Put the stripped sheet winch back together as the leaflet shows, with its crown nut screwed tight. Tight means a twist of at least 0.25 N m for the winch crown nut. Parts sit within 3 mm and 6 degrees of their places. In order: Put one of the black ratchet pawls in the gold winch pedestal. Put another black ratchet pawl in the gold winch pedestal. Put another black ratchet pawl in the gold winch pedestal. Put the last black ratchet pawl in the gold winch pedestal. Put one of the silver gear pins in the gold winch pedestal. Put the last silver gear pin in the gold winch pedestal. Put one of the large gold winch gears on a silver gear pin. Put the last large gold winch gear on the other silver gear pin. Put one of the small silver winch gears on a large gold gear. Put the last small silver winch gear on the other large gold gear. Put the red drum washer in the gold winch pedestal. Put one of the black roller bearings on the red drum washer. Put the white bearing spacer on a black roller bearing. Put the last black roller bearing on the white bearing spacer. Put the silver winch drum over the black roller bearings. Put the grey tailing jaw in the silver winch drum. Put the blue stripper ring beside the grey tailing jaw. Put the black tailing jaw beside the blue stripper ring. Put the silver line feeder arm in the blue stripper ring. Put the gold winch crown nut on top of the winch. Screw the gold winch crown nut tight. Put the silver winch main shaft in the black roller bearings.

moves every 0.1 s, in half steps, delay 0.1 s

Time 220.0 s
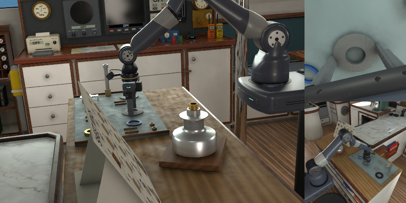C518 R472625609500600500506500600087e536508613

R548438417500482500500
R554440402499476498500
R554446402499472498500
R555448400500470500500
R555452400500470500500
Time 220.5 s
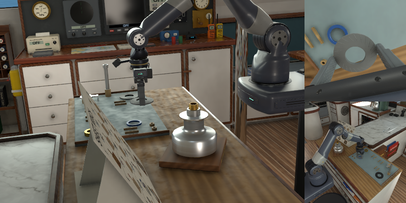C518 R485609585499600500485500599087e550496601

R555454400499472498500
R555456400499472498500
R556456399497472499500
R556458399497472499500
R554458398500470500500
